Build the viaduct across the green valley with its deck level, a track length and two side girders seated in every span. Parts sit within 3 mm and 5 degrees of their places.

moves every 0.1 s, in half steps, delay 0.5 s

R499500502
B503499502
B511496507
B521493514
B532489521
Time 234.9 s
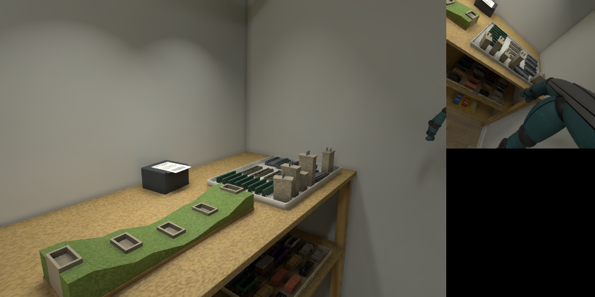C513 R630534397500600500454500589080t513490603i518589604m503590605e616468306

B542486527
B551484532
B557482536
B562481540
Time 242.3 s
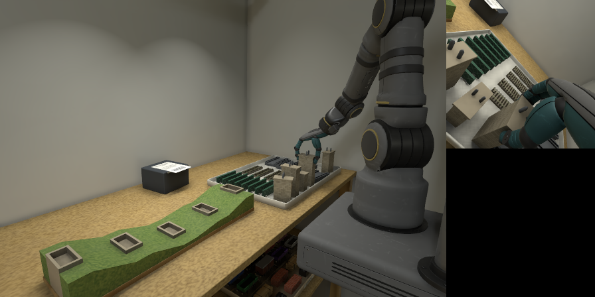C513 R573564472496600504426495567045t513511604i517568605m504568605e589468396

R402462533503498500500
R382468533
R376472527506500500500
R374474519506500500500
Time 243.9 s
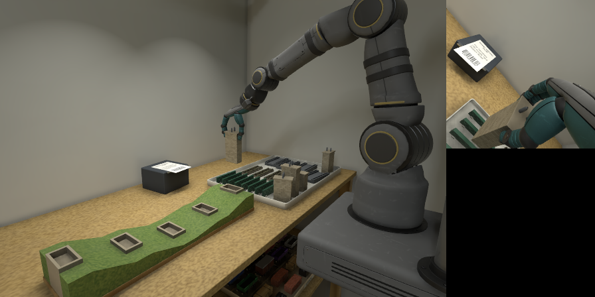C513 R508543473499599511425492566044t513511604i517568605m503568605e579469398

R449502383506500500500
R457504380
R461508379503500500500
R467512376503500500500
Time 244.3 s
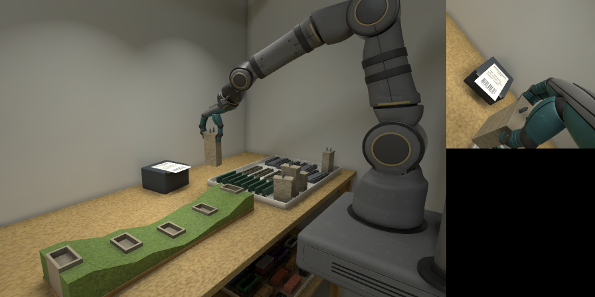C513 R491541456499599514425490565044t513511604i517568605m503568605e575469395

R471516378504500499500
R474520378
R476524379501500499500
R477530386
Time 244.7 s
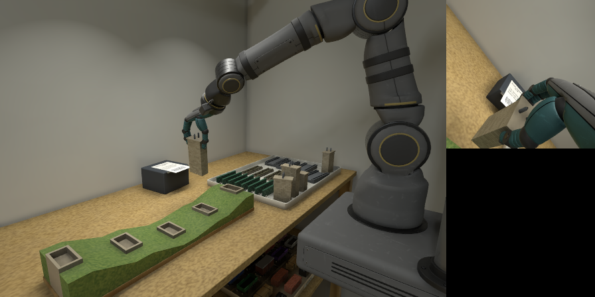C513 R482541434499599517425488565044t513511605i517568605m503568605e574469391

R477532401
R476534420500500500500
R477532439t500529493
R480530459
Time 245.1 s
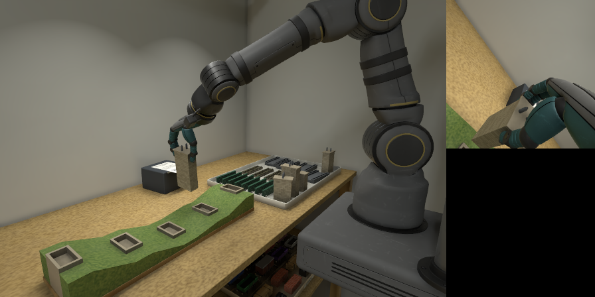C513 R476545411500598520424487564044t513511605i517568605m503568605e571470388

R484522474
R490512490
R497504497
hold
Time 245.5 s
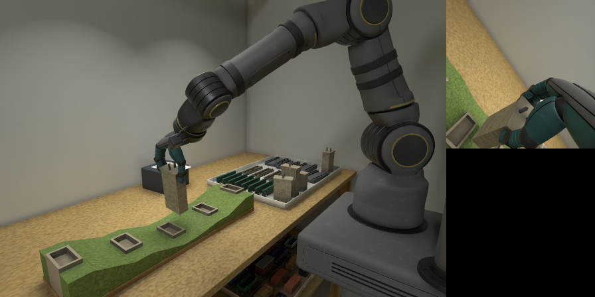C513 R472551393500598520424487564044t513511605i517568605m503568605e563472386

hold
hold
Rt503528493
R501498504
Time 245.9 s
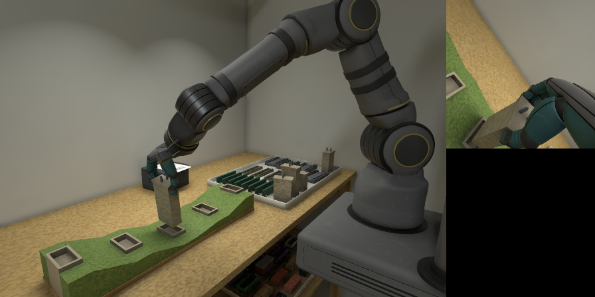C513 R469555388500598520424487564044t512511604i517568605m503568606e557475384

hold
hold
R503498503
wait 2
R497506503503500497500
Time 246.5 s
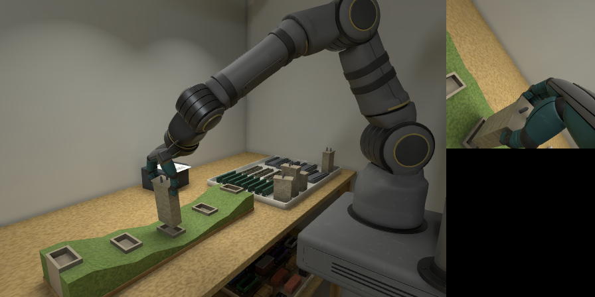C513 R469555388500598520424487564044t512511604i517568605m503568606e557475384

R496516504504502496500
R497518503
R499512501
R500506497
R500502494
R503500497493500501500
